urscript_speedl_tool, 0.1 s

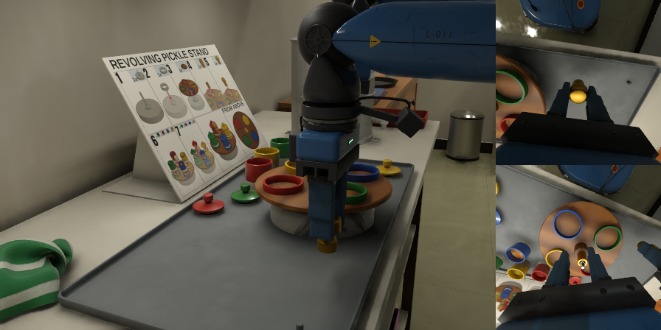R 139 179 710, -8 100 -1, 9 0 -100, 35. L 93 245 524, 0 100 0, -47 0 -89, 33. Base. Camera 324, -1 30 95, 100 3 0

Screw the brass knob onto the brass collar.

speedl(in_tool([0.151, -0.113, -0.026, 0.00, -0.87, 0.01]), a=5) # right
rq_move(160) # right
speedl(in_tool([-0.058, -0.161, -0.131, 0.00, -0.01, -0.28]), a=5) # left
rq_move(195) # left
set_base([0.000, 0.000, 0.00])
